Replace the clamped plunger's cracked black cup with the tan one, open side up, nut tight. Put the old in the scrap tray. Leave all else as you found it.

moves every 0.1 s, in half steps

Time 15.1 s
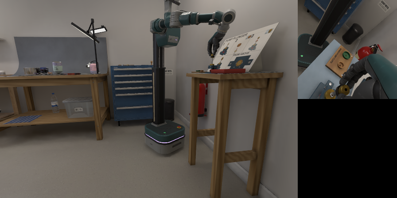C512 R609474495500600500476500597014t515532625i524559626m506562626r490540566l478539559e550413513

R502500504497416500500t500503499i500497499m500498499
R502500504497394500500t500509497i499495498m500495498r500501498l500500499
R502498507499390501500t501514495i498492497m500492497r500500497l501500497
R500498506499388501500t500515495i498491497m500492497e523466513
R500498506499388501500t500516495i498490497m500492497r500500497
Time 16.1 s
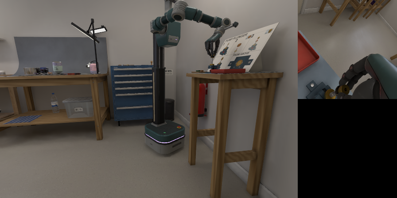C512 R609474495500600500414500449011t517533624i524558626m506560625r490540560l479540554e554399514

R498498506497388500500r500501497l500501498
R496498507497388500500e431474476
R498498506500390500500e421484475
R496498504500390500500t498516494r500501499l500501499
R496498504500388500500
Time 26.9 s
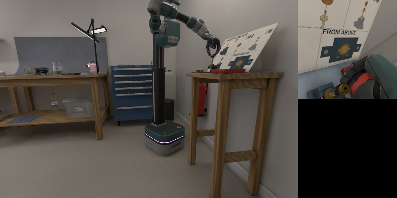C512 R609474496500600500569500427020t515529624i524563625m507566626r490543556l478542551e514393506

R504498504500610500500
R504500504500614500500i500503500r500499502l500499501
R503500503500616500500t500499500r500498506l501498505
R502500504500616503500r500499504l501497505e603506517
R500500503500616503500r500497504l500499504
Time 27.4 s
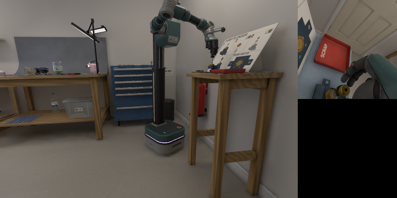C512 R609474495501600500477501403023t515528624i524567625m507567626r490542561l478540555e535397507

R500498503500614503500t500499500r500498504l500500502
R500500503501614501500l500500502
R499500504501614501500
R500500503501616501500r500500502l501500502
R499498501501616501500r500501502e568494531
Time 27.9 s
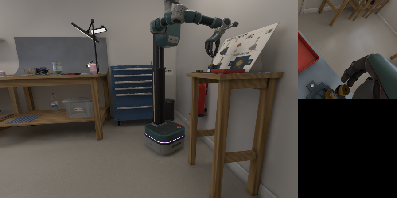C512 R609474495500600500405500467024t515527624i524567625m507567626r490539565l478540558e553405514

R499498501500614500500
R500494500499614499500l500499501
R497500503501614499500
R496500502500614500500
R497500503501614501500
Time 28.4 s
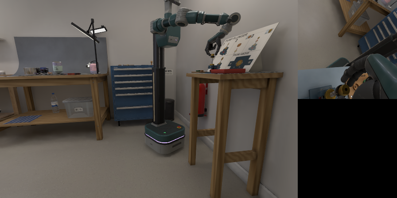C512 R609474495500600500421500562024t515527624i524567625m507567626r490540566l478539559e561408518

R496500504500614500500
R496498504500614500500
R496498504500614500500
R497498503501614499500
R499498504500616497500
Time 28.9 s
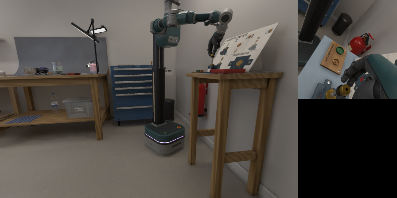C512 R608474495499600500509500600024t515527624i524567625m507567626r490540566l478539559e545412511

R500496506500616497500
R499496507499614499500
R502496507499614499500
R502498507500614497500
R505498507500604497500
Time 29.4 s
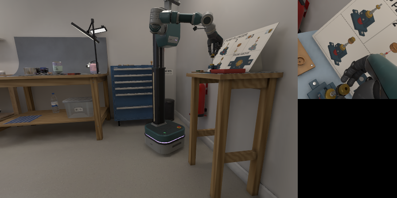C512 R608474495499600501588501547024t515527624i524567625m507567626r490540566l478539559e515411506

R503498508500588497500e449440500
R505498507499576499500
R500498506499556499500e499414501
R500500506500528497500
hold
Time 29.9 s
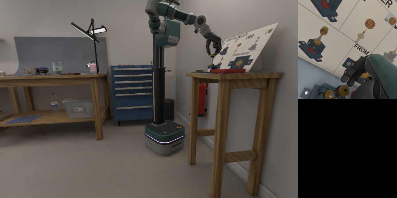C512 R609474496500600500600500501024t515527624i524567625m507567626r490540566l478539559e510394506

hold
R499500504
Rt500502501i500497500m500496500
Rt500504501i500495500m500494500
R499498504499498501500t500504500
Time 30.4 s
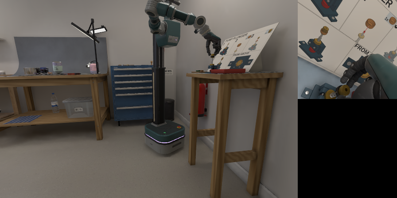C512 R609474496500600500600500501018t515529625i524563625m507563626r490540566l478539559e509395506

Rt500506500i500495500m500494500
R500500503500498500500t500506500i500495500m500499499
R500500503500498500500i500495500
R497500503500490500500t500500499
R499500501499466501500t500508497i499497499m499493498r500500499e497552497
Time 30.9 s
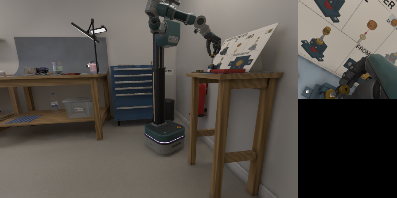C512 R608474496500600500600500507014t515532625i524559626m507563626r490540566l478539559e509395506

R499500501500440500500t501513496i498495498m499490497r500500497l501500497
R497500500500424500500t501514496e524586500
R499498501500408500500t500514495i499493497m500490496r500500497l501501497
R499500501500394500500t499515495i499492497r500500497l501501497
R499500501500384500500t499516494i499491496m500488495
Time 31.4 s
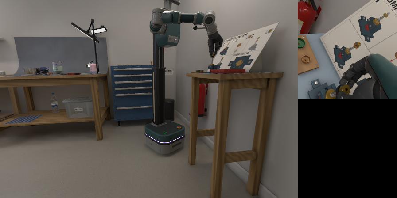C512 R608474495500600500568500574011t517535624i524559625m506562626r490540562l479540555e518411506

R499498501497384500500i498492497r500500497l500500498
R499498501497384500500r500500497l500500498
R500498503499384501500l500500498
R500500503497384503500r500501497l500501498
R500500503496384502500
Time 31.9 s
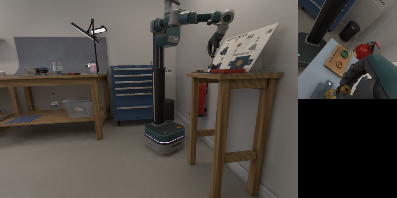C512 R608474495501600501475500597010t516534624i523558625m507561626r490541558l479540552e548412512

R500498503496384502500
R500498503497384503500
R502498504496384502500t499518494i499495498m499491496r500501499l500501499
R502500504496384502500
R502500504497384500500
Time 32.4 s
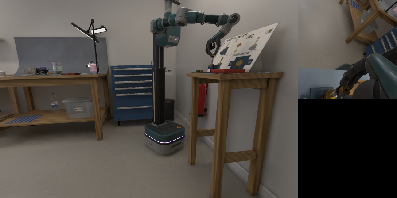C512 R609474495500600500405500531011t517533624i523558625m506560625r490542556l478542551e560407518

R502498504497384500500t498518494r499502499
R500498506497384500500
R500500506497384500500
R500500506497384500500
R500498506497384500500t496518494i499494498m500491497
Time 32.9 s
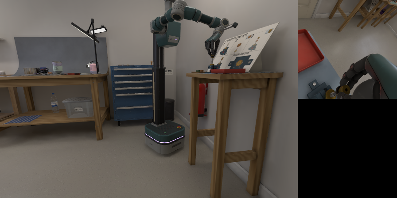C512 R609474495500600501422500438011t517534624i523558625m506561625r489543556l478542551e553398513

R499498507497384500500
R499500507499384499500
R498500506499384499500
R496500504499382499500
R496500504499382499500
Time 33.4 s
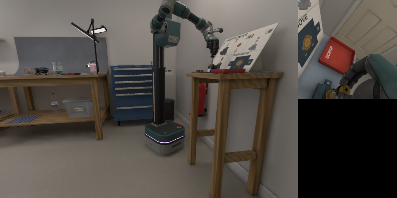C512 R610474496499600500510500401011t516534624i523558625m506561626r489543556l478542551e534390508

R496500504499384499500e402482490
R496500504499384499500
R496500504500388500500
R496500504501408499500
R496500504500428497500e475478504
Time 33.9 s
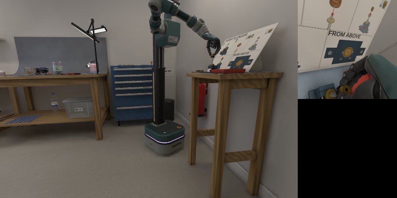C512 R609474496499600500584501445011t515534624i524558625m506561626r489543556l478542551e516387507

R496500504500438497500
R497498503501446499500
R499498501501468499500t497517494m500489495
R499498501500488497500
hold
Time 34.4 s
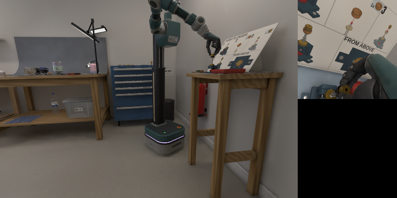C512 R609474496500600500596500473011t515534624i524558625m507562626r489543556l478542551e516381508

hold
Rt498512496i499496499m499492497
R497500503500506500500t499504499i500499500m500498499e491512498
R499500504501526501500t500499500i500501500m500501500e484532494
R499500504500546500500t500499500i500501500m500501500e478552491
R500500503501560499500t500498500i500502500m500501500e487564491
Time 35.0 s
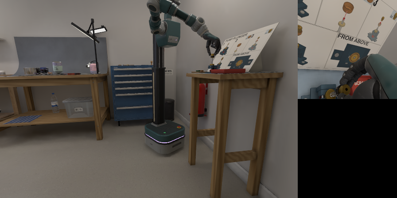C512 R609474496499600500589501454015t515532625i524560625m507564627r489543556l478542551e513387507

R500500503500570497500t500498500i500502500m500502500
R500498503500590500500t500494500i500506500m500505500r500499502l500499501
R503498503500606500500i499506499m500504499r500498504l500498504
R504498504500614500500t500497500i499506500m499502499r501497505l501497504
R503500503500614500500i500502500r500499506l501499505
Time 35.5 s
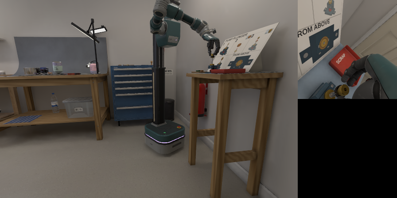C512 R609474495501600501524500403026t515527625i523568625m506568626r490541560l478539554e523395506

R502500504500614503500m500499500r500500504e601516512
R500500503500616503500i500498500m500499500r500500504l501500503e603510519
R500500503501616501500i500499500r500500502l500500502
R500500503501616501500r500500502l500500502
R499500504503616503500r500500502l500500502
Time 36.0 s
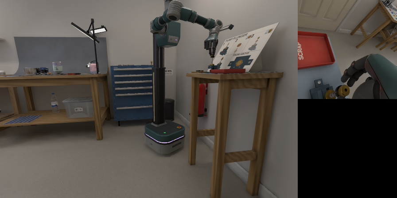C512 R609474495501600500431500427025t515527625i524567625m506567626r490541565l478539559e545400510

R500500503501614501500
R500500503501614501500e568494531
R499498501500614500500
R500492500500616500500
R497500503503614500500
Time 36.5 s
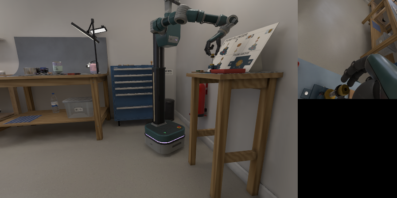C512 R609474495500600500402500519025t515527625i524567625m506567626r490541566l478539560e560404517

R496500502500614500500
R496500502500614500500
R497498503500614500500
R497498503500614500500
R496498504500614500500
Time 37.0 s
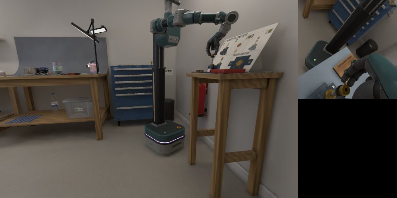C512 R609474495499600500462500593025t515527625i524567625m506567626r490541566l478539560e556410516

R496498504501614499500
R498498506501614499500
R500498506500616500500
R500498506499616499500
R500498506500616497500
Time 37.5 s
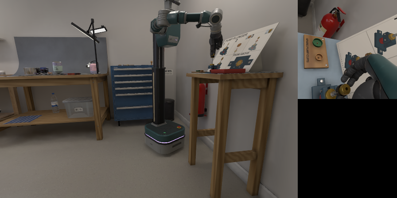C512 R608474495499600500558501582025t515527625i524567625m506567626r490541566l479539560e528413507

R500498506500614497500
R502498507500608497500
R503498508499594499500e439450499
R505498507499582499500
R505498507499566499500
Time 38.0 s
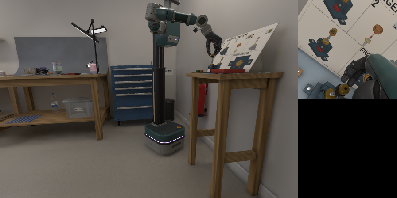C512 R609474495499600500599501512025t515527625i524567625m506567626r490541566l479539560e509404506

R502500507500538497500
hold
hold
hold
Rt500502500m500498500
R499498504t500506500i500496500m500494500
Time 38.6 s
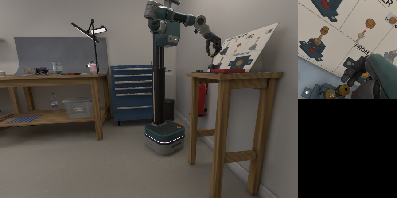C512 R609474496500600500600500501024t515527625i524567625m506566626r490541566l479539560e507401506

R499498504500498500500
Rt500506500i500495500m500494500
R500500503500498500500t500505500i500495500m500500499
R500500503499492501500t500501500i500495500m500500499
R500500503499470501500t500500499i500495500
